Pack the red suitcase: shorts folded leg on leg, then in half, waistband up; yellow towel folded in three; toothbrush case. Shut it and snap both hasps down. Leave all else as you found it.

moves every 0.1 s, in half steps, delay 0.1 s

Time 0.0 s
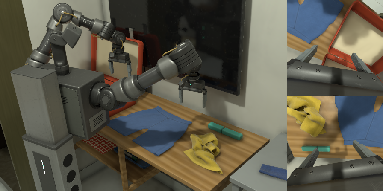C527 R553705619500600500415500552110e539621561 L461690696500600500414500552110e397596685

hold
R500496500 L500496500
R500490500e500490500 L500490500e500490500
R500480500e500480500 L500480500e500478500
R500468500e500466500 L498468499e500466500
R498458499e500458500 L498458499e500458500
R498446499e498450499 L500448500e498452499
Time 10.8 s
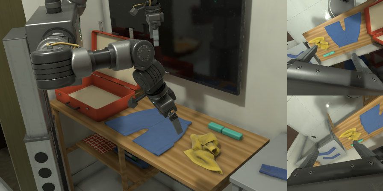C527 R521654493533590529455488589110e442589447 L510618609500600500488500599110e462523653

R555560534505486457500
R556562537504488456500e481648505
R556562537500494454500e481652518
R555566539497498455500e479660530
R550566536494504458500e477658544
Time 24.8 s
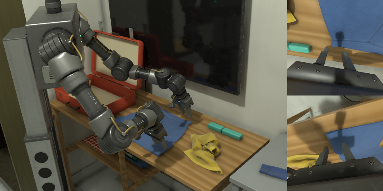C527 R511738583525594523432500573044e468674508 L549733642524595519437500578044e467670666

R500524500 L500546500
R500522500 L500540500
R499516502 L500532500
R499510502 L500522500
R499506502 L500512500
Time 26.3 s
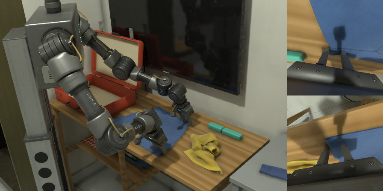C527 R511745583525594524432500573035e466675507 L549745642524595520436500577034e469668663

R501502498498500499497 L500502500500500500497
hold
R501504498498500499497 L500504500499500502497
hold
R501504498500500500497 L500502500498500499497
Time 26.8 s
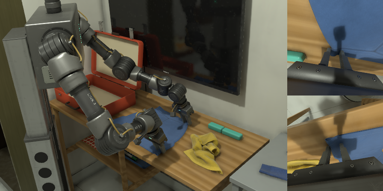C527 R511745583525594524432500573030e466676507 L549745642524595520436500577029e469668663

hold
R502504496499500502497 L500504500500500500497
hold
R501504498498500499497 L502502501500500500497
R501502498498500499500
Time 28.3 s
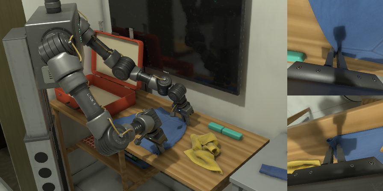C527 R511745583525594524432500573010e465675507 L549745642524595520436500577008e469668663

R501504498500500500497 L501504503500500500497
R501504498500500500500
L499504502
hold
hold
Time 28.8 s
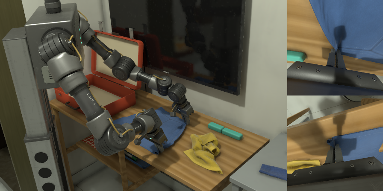C527 R511745583525594524432499573004e465676507 L549744642525595520436501577005e469668663

L500504500499500502507
hold
R501502498 L500504500500500500490
R501496498 L499500502
R501490498499500502500 L499496502
R499480502501498503500 L499492502
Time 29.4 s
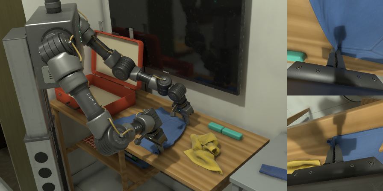C527 R511744583525594524432500573004e466675507 L549744642525595520436501577004e469668663

R497470503503498503500 L498484504
R495460507503498503500 L498478506498500499500
R492454509505498504500 L497474507
R487452514504498506500 L494474508
R486454518504498506500e534482506 L492474509
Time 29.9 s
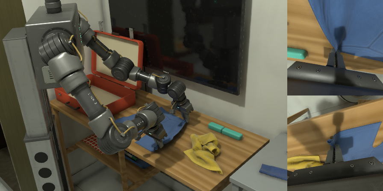C527 R510736584522594527431496572004e469674508 L548740643525595518436502577004e467670666

R482454521504496506500e545472506 L490474513498500499500
R479456524504496506500e550466504 L489474515
R476456527504496506500e549466508 L487474516
R473458532504498506500e547468511 L485476515
R472460536506498507500e546468515 L485478520
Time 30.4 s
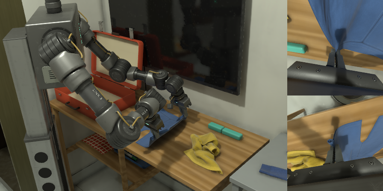C527 R505726589517594530429490570004e479667510 L546734646525595517437503577004e462674670

R468462539506498507500e546468520 L482480521498500499500
R466466540504496506500e544468523 L482480523
R465468542504496506500e542468529 L482480523
R461470544504496506500e541470532 L481482524498500499500
R460472548506498507500e539472536 L478486526
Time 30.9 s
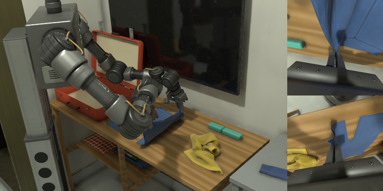C527 R497717598512593534428485568004e489660516 L542729651526595516437504577004e457677673

R457476549506498507500e537472540 L476488525
R459478550504496506500e536472544 L478488526
R457482551504496506500e537468546 L477490527499500497500
R456484553506496507500e535464550 L477490529
R455490555e536464552 L474494530
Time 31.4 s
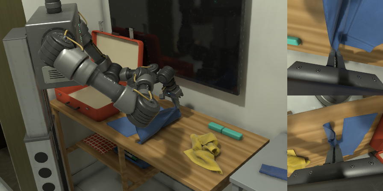C527 R489712609508592538428479566004e496654524 L537726656527595515437505577004e451681676

R456492553505498504500e524476556 L475494528498500499500
R456496553503498503500e516482564 L476498527
R454498552500498504500e515480572 L475500528498500499500
R456502553e509484580 L477502527496500498500
R455506555497498501500 L475504528496500498500
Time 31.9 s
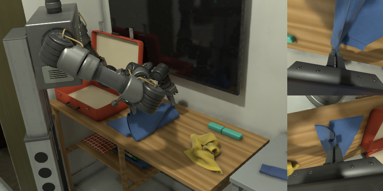C527 R477711622504592540427475564004e502647542 L531725663528595514437507577004e442685678

R456510553497500501500 L477504529496500498500
R457514551497500501500 L476506527497500497500
R458518547497500503500 L478510526
R458520547 L479512524497500497500
R461522546497498501500 L480514526496502498500
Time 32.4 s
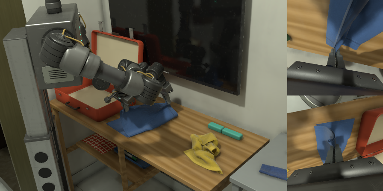C527 R468714633503593538427476564004e499650555 L526727669530595511437511577004e436687679

R462526543497498501500 L479514524
R465528542 L480516522496502498500
R466532538497500501500 L483516519
R470534535497500501500 L483518519496500498500
R472532529 L487518516
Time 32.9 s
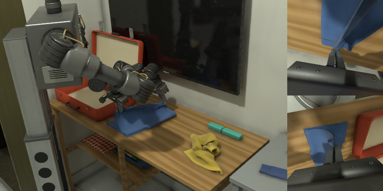C527 R459721644502594535427477565004e491655569 L521731675531595508438514578004e428690678

R483522519499498502500e475520513
L497506503499500497500
hold
hold
R498498499
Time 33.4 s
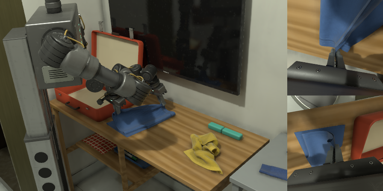C527 R456725647501594535427477564004e488658570 L519733676532594507438516577004e426690679

hold
R497502501 L501500503
R495508507497500501500 L498504504
R492518509 L495510507498500499500
R487528514497500503500 L492516509496500498500
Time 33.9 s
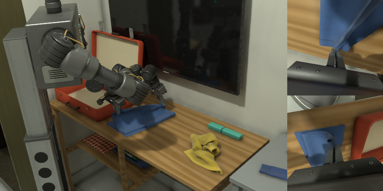C527 R456725647501594534427477564004e488658570 L519733677532594507439516577004e426690679

R487538516497500503500 L491520511494500498500e487502501
R485544515497498503500 L492522508493502497500e488502503
R486546512497498503500 L495526507e488502508
R490546509497498501500 L497526503496500498500e492500509
R493544506 L499526502
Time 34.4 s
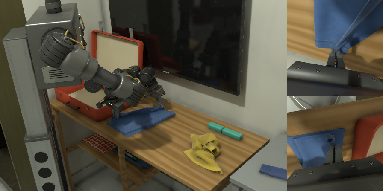C527 R453735651499595531427478565004e482662574 L517738679534594502440520577004e423690680

R494538504 L499520502
R496530500 L499516502
L500510500
R500506500
R500502500
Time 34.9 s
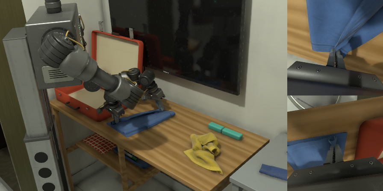C527 R452742652499595531427478565004e480664574 L517742679534594502439520577004e422690682

hold
R498500499500500500531 L501500503501500498531
hold
L502500501
hold
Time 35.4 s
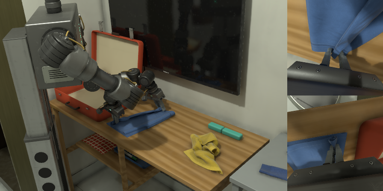C527 R452742652499595531427478565012e480664574 L517742679535594502439520577032e422690682

L501498498
hold
hold
R500496500
R500494500 L500496500
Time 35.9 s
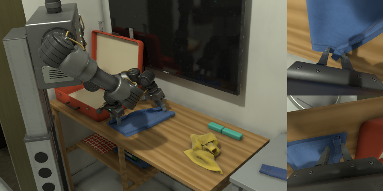C527 R452742652499595531427478565035e480664574 L517742679535594502439520577035e422690682

R500492500
R500492500 L500496500
R500494500
R500496500 L500498500
hold
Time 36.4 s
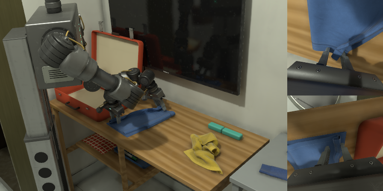C527 R452740652499595531427478565035e480664574 L517741679535594502439520577035e422690682

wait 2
Le497504486
Le494506469
Le492506457
Le493504456
L498500499500500500500e496504459
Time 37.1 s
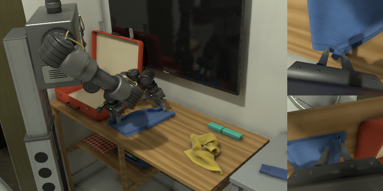C527 R452740652499595531427478565035e480664574 L517741679535594502439521577035e421691675

Le498502460
R497500503 L496498505
R492498509 L493498510
R485496515 L488498517
R481494520 L484498522
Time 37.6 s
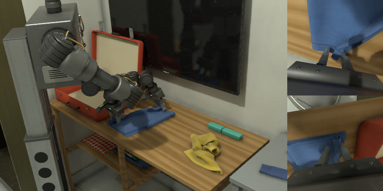C527 R451740652499595531427478565035e480664575 L517741680535594502440521577035e420691670

R480492522502500501500e492496523 L482496523
R481490520503500503500 L480492526
R483482519508500506500 L480484526
R484476517512500507500 L478478526
R487472514513498505500 L481472520
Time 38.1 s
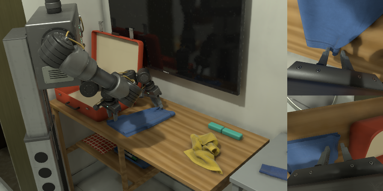C527 R447738657497594533427476564035e478663579 L512740685535594502439521577035e418692668

R489470511511498505500 L486468513
R496466505507500503500 L491464507
R499464502 L495462502
R503462497 L496462500
R504464495 L494462499
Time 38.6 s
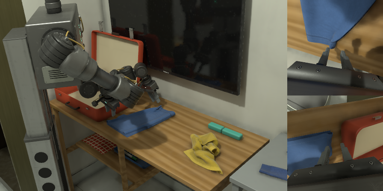C527 R445730659494591540428468562035e480663576 L509732688535594502440521577035e417692664

R505464493e516480504 L493464497
R508466492 L493466495
R508468492 L495470496
R508472492 L494474498
R507480494 L496480498
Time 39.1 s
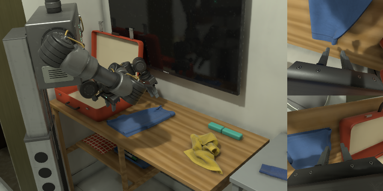C527 R446722658494591540428468562035e483659576 L508724688535594502439521577035e418692662

hold
hold
hold
Le499502508
hold
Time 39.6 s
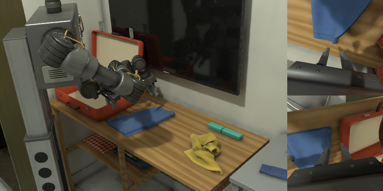C527 R447720657494591540428468562035e484658576 L507721687535594502439521577035e418691661

L500500500e494504519
Le493502521
L500500500500500500513
R504496495 L501500498500504500500e499500513
R510492487 L502502494501510503500e505500504
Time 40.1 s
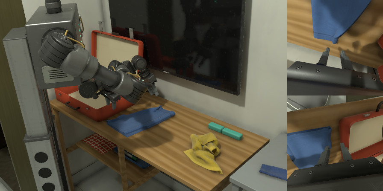C527 R447720657494591540428468562035e484658576 L507721687535594502440521577037e417692664

R518486479503500499500 L505504493503516503500
R522484474 L508506492503520503500
R526480470503502499500 L508506492503522503500
R529478467 L508506492503522503500
R530476465503502499500 L505506493505522504500
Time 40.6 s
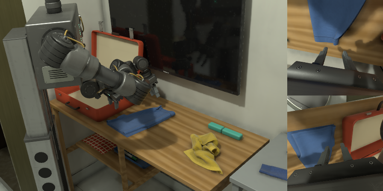C527 R453716651495591542428468562035e489657570 L509723686532595499452518586048e420692663

R532476461503502499500 L506508492505524504500
R535476458503502497500 L508508492504526506500
R539474454502504496500 L508508491502528505500
R540474452e540468452 L508506491502528505500
R542474448503504499500e547454446 L507510490504530506500
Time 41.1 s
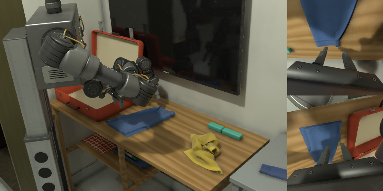C527 R461710641498590544429468563035e496653560 L511725684527596495471513595048e425691661

R543478444503502497500e543456436 L508508491504530506500
R546480443503502497500 L508510491504530506500
R547486442503502497500 L509508489504530506500
R547490440503504499500 L509510489505532504500
R548494438501508498500 L510508491505534504500
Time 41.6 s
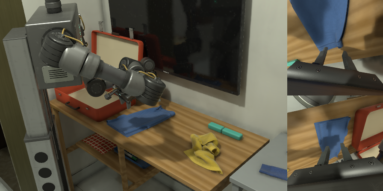C527 R471706629500589546430467563035e502647547 L512727682522597492492510599048e428690661

R552496435499510497500 L508510491504534506500
R551500432494512498500 L508510491504534506500
R551502432494514498500 L508510491504532506500
R548502433494514498500 L508510491504532506500
R551502432493516497500 L510508491506532507500
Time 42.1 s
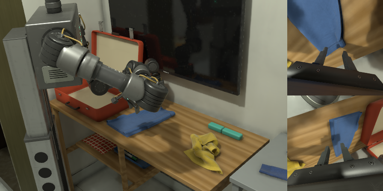C527 R482705614505590544435470570035e504644529 L515729679515598491518507598048e433688661

R549500432492514499500 L510508491504532506500
R548500433492514499500e502472444 L508508492504532506500
R543500434494514498500e496474442 L508508492504530506500
R543500436494514498500 L508508492505530504500
R541500439494512498500 L508508492505530504500
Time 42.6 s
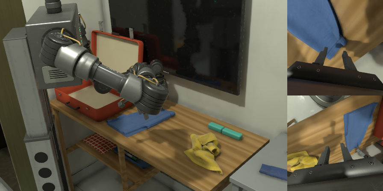C527 R494705599512592538444475579035e504639515 L517731677507599491542505590048e438687663

R540500441494512498500 L508508492505530504500
R538502442494512498500 L508508492504528506500
R534502445494512498500 L507508494502526505500
R533500449494510499500 L507508494502524505500
R531500452496508498500 L507506494503524503500
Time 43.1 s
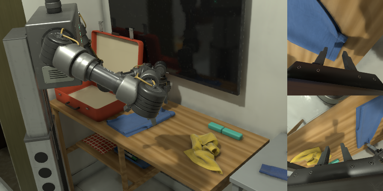C527 R503706584517593532452480585035e501634501 L519733676501600493563504577048e443685666

R530500456496508498500 L507506494503524503500
R525500461496508498500 L504506495503522503500
R521498466496508498500 L506504496503520503500
R519500471498506499500 L506506496503518503500
R514500478498504499500 L505504498501514503500
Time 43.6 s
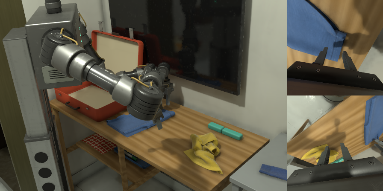C527 R509705576520594529456482588035e498632496 L520735675498600496575505566048e445684667

hold
hold
hold
hold
L500500500500500500504
L500504500
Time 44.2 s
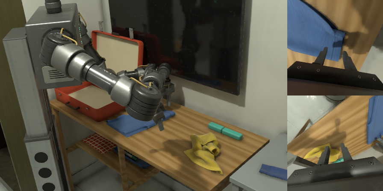C527 R510706574520594528457483589035e497632493 L520735674496600496578505563048e447683668

L500508500
L499516502
L499524502
L498532504
L499534502
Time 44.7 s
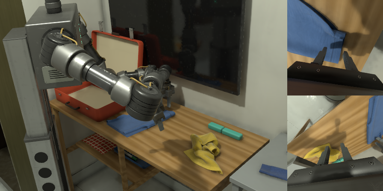C527 R510706574520594528457483589035e497632494 L520738675496600496578505563052e446684669

L499532502
L499528502
L501522503
L499516502
hold
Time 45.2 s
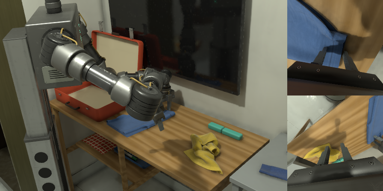C527 R510705574520594528457483589035e497632494 L520745675496600496578505562053e447683671

hold
L500504500500500500497
hold
L499504502500500500497
R500500500
